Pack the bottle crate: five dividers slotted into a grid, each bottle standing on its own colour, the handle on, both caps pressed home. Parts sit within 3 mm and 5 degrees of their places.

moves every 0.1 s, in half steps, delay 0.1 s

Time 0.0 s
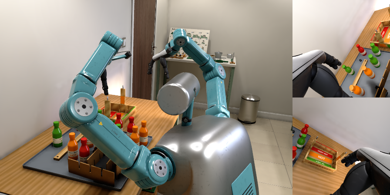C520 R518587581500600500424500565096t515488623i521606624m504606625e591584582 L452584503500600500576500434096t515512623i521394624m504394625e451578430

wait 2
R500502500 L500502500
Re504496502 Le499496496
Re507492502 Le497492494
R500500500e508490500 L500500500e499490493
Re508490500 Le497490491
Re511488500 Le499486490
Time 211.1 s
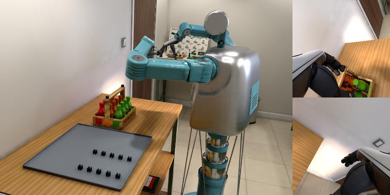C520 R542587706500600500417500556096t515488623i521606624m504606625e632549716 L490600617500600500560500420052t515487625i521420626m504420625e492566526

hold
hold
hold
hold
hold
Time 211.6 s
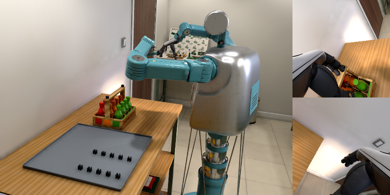C520 R542587706500600500417500556096t515488623i521606624m504606625e632549716 L490600617500600500560500420052t515487625i521420626m504420625e491566526

hold
hold
hold
hold
hold
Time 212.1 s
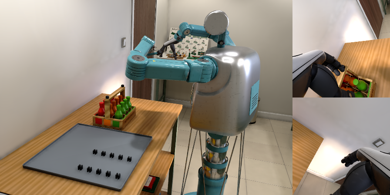C520 R542587706500600500417500556096t515488623i521606624m504606625e632549716 L490600617500600500560500420052t515487625i521420626m504420625e491566526

done
